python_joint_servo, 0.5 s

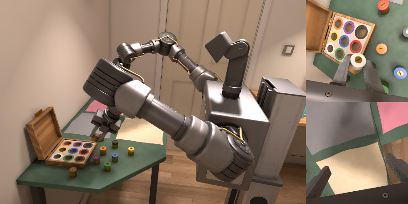R joints 126 29 -128 90 -72 31 145, 570 -304 150, 0 0 -100, 0 -100 0, 110. L joints 120 8 -111 111 -66 -11 -64, 560 44 126, 53 -8 -85, -83 -24 -50, 28. Torso joints 598. Base. Camera 204 772 642, 15 -90 -40, -98 -19 7
right.servo_j([2.205, 0.510, -2.236, 1.563, -1.255, 0.547, 2.526])
right.gripper.move(0.110)
left.servo_j([2.087, 0.131, -1.945, 1.944, -1.147, -0.191, -1.120])
left.gripper.move(0.028)
torso.move(0.598)
base.move(0.000, 0.000, 0.000)

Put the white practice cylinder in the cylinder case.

left.servo_j([2.035, 0.144, -1.962, 1.875, -1.173, -0.329, -0.811])
left.gripper.move(0.000)
